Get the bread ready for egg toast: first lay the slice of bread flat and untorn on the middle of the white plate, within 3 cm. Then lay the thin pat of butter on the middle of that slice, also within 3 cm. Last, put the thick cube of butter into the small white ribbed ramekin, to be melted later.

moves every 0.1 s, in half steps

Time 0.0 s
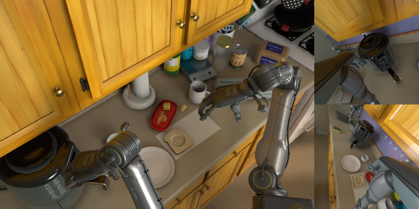C552 R558730416500600500401500511114t518487647i525624648m505625649r485625645l467623622e633727462 L449719355500600500599500489114t518513647i525376648m505376649r485375645l467377622e514721300

R502496496 L504498496
hold
Ri501500500r500488501l500497501
Ri502500500m502500500r500451492l502474508
Ri503500500r502430465l507437495
Rm502500500r503442437l509429462 L502500496
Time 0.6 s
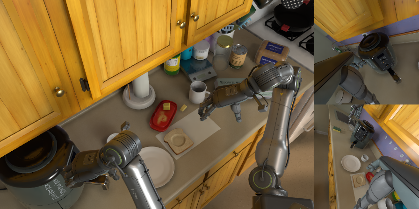C552 R558730416500600500401500511114t518487647i527624649m506625649r485574634l469591630e633727462 L449719355500600500599500489114t518513647i525376648m505376649r485375645l467377622e514721300

Rr503474445l506454446
Rm501500500l501488458
Rl500500484
Rr500500498l501500496
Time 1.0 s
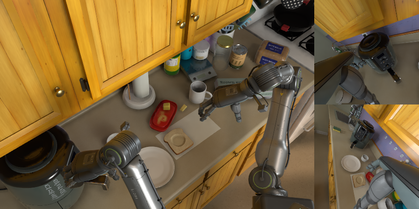C552 R558730416500600500401500511114t518487647i528624648m508625649r488548580l474545575e633727462 L449719355500600500599500489114t518513647i525376648m505376649r485375645l467377622e514721300

R500498496l501500498
R496500498501498498500l501500498
R488506501504492497500
R478512504504486496500l500501498
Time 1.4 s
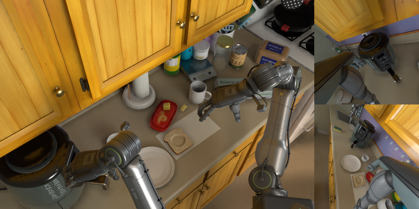C552 R557731417501600501400501509114t518487647i528624648m508625649r488548579l475545573e632726462 L449719355500600500599500489114t518513647i525376648m505376649r485375645l467377622e514721300

R464520509505480494500
R451530513504474491500
R441538515504470491500
R433548518505464489500e410546537
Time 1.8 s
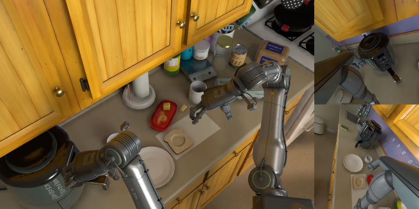C552 R550736419506600503400506495114t518487647i528624648m508625649r488548579l475546571e624730466 L449719355500600500599500489114t518513647i525376648m505376649r485375645l467377622e514721300

R428558520505460489500e409550535
R423568520505458489500e410558533 L504498496
R420576520504456491500e408566532
R419584520504454491500e409578530
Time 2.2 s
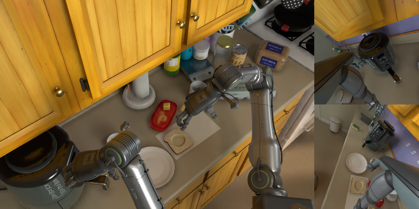C552 R538747423511599508405512473114t518487647i528624648m508625649r488548579l475546571e610738471 L449719355500600500599500489114t518513647i525376648m505376649r485375645l467377622e514721300

R419592518504454493500e413582526
R425596516501456494500e421586523
R431598512500458496500
R438598512497460496500
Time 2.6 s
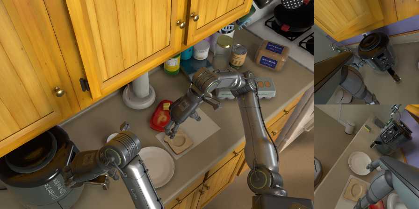C552 R526762426513599511415516451114t518487647i528624648m508625649r488548579l475546571e597751475 L449719355500600500599500489114t518513647i525376648m505376649r485375645l467377622e514721300

R446594509496464498500
R454586506496468498500
R462576504498474499500
R470564501497478501500
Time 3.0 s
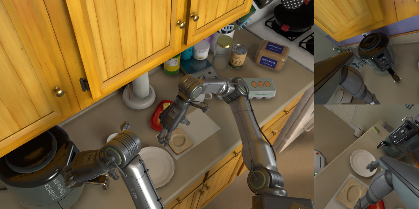C552 R518776428512599511424516437114t518487647i528624648m508625649r488548579l475546571e589763476 L449719355500600500599500489114t518513647i525376648m505376649r485375645l467377622e514721300

R480548499499484502500
R487532498499490502500
hold
R499506497500498500500
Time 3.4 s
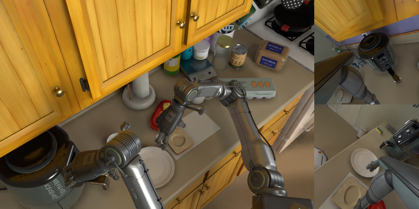C552 R516781428511599511428516432114t518487647i528624648m508625649r488548579l475546571e587769477 L449719355500600500599500489114t518513647i525376648m505376649r485375645l467377622e514721300

hold
hold
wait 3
R504494496
hold
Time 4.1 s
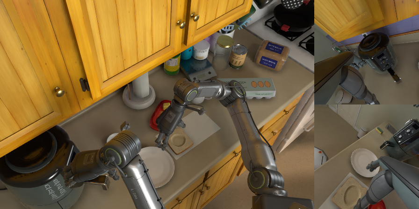C552 R516781428511599511428516432114t518487647i528624648m508625649r488548579l475546571e587769477 L449719355500600500599500489114t518513647i525376648m505376649r485375645l467377622e514721300

hold
hold
hold
R502512496t500503501i500495501m500497500
R502524496t500506501i500491501m500494500
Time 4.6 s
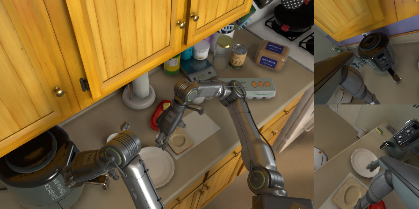C552 R516781428511599511428516432114t518488647i528623649m508624649r488548579l475546571e587769477 L449719355500600500599500489114t518513647i525376648m505376649r485375645l467377622e514721300

R503534499t500509501i500489500m500491500
R503532499t500510500i500490500m500490500
R503522499t500510500i500490500m500489500
Rt500510500i500490500m500489500
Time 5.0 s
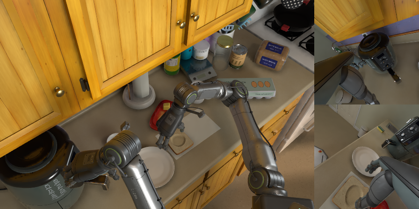C552 R516787428512599511428516432092t518500648i528608649m508612649r488548579l475546571e590770477 L449719355500600500599500489114t518513647i525376648m505376649r485375645l467377622e514721300

R502504496t500510500i500490500m500489500
Rt500511500i500490500m500489500
Rt500511500i500489500m500489500
Rt500510500i500489500m500489500
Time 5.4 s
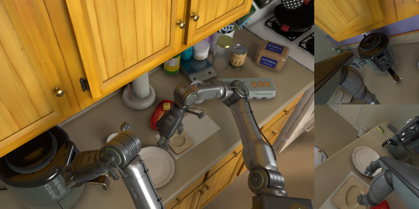C552 R516787428512599511428516432065t518513648i528595649m507597649r488548579l475546571e590770477 L449719355500600500599500489114t518513647i525376648m505376649r485375645l467377622e514721300

Rt500510500i500489500m500489500
Rt500509500i500495500m500490500
Rt500510500i500494500m500495500 L504496496
Rt500503500m500495500 L504494496
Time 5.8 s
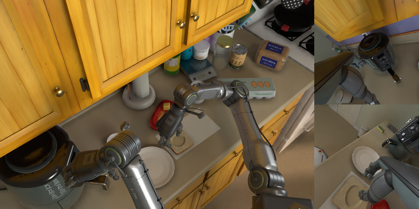C552 R516788428512599511428516432042t518525648i528585649m507585649r488548579l475546571e590770477 L449719355500600500599500489114t518513647i525376648m505376649r485375645l467377622e514721300

Rt500504500e500500500 L504490496e504488502
Rt500501500i500498500m500499500l500500499 L504486496e501486503
Rt500508498i500496499m500497499r500500498l500501498 L502484496e501484503
Rt500502500i500500499m500499500r500499500l501500500 L502482496e503480504
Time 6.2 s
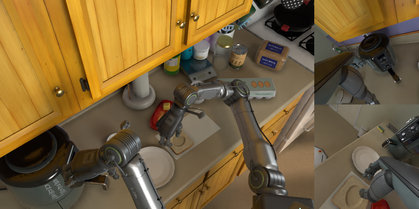C552 R516787428512599511428516432034t518529648i528580649m507582649r488548578l474546571e591768477 L449717355500600500599500489114t518513647i525376648m505376649r485375645l467377622e514719300

R501500498i500501500r500500501l501500500e506490501 L504478497e505476503
Rr500500501e508488502 L504474496e505472503
Re508486502 L504470496e505468503
Re508484502 L504466496e505466503
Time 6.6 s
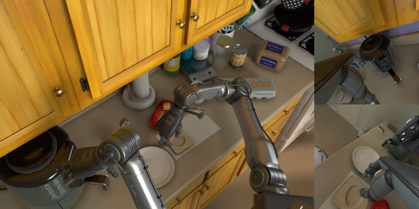C552 R516788428512599511428516432034t518530648i528581649m507582649r488548579l475546571e593766477 L449713355500600500599500489114t518513647i525376648m505376649r485375645l467377622e514715300

Re510482503 L504464496e505462503
Re510480503 L504462496e504460502
Re511480501 L504460496e504458502
Re510480503 L504456496e505454503
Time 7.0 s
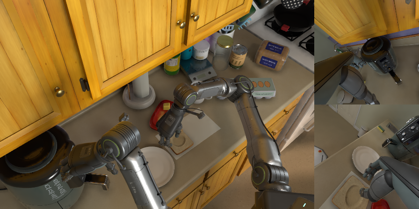C552 R516788428512599511428516432034t518530648i528581649m507582649r488548579l475546571e595762478 L449708355500600500599500489114t518513647i525376648m505376649r485375645l467377622e514710300

Re508480502 L504454496e505450503
Re508482502 L504450496e505448503
Re508482502 L503448495e505446503
Re506484501 L503446495e504444502
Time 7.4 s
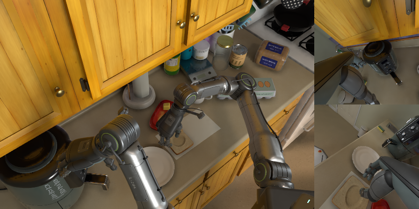C552 R516788428512599511428516432034t518530648i528581649m507582649r488548579l475546571e597757478 L449700355500600500599500489114t518513647i525376648m505376649r485375645l467377622e514702300

Re506486501 L503444495e504442502
Re505488498 L504444497e505440503
Re505490498 L504442497e505438503
Re504492497 L504440497e505436503
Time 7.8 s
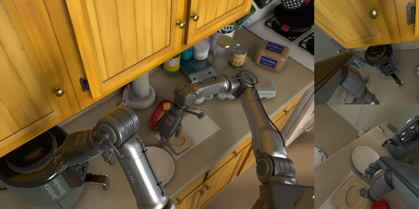C552 R516788428512599511428516432034t518530648i528581649m507582649r488548579l475546571e598754478 L449691355500600500599500489114t518513647i525376648m505376649r485375645l467377622e514694300

Re504494496 L504438496e505436503
Re504496496 L504436496e507432504
Re504498493 L504436496e507432504
Re504500493 L504434496e508430502
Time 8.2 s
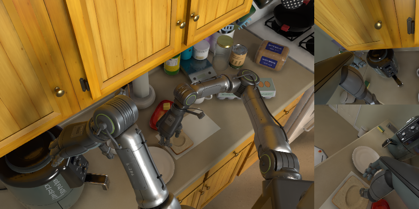C552 R516788428512599511428516432034t518530648i528581649m507582649r488548579l475546571e599752477 L449682355500600500599500489114t518513647i525376648m505376649r485375645l467377622e514684300

Re503502490 L504434496e510428503
Re503504490 L504434496e512426504
Re504504488 L503432495e514424503
Re499508493 L504500496e480512504
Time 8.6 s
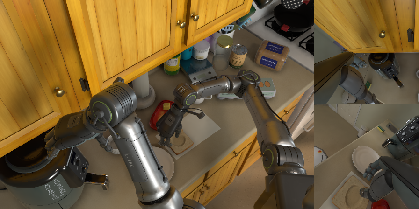C552 R516788428512599511428516432034t518530648i528581649m507582649r488548579l475546571e600751476 L449672355500600500599500489114t518513647i525376648m505376649r485375645l467377622e515673300

Re496508500 Le496522503
hold
hold
hold
